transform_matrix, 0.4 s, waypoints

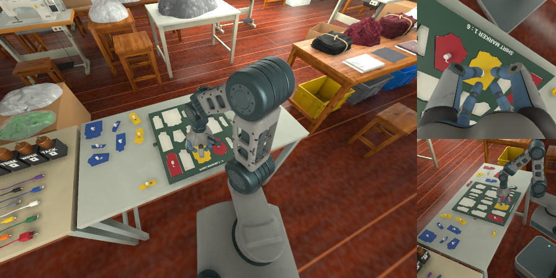R 432 170 70, 0 0 -100, -7 100 0, 30, tips 0 -25 157, 25 0 157, 0 24 157, -24 0 157. Base. Head -4 54. Camera 13 159 722, 59 -4 -81, -6 -100 0
matrix: -0.997 -0.074 0.004 0.432 -0.074 0.997 -0.002 0.170 -0.003 -0.002 -1.000 0.070; gripper: 0.030; thumb: 0.000 -0.025 0.157; index: 0.025 0.000 0.157; middle: 0.000 0.024 0.157; ring: -0.024 0.000 0.157
base: 0.000 0.000 0.000
head: -0.062 0.938

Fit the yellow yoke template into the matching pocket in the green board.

matrix: -0.875 -0.484 0.001 0.376 -0.484 0.875 0.003 0.277 -0.003 0.002 -1.000 0.069; gripper: 0.031; middle: 0.000 0.025 0.157; ring: -0.025 0.000 0.157
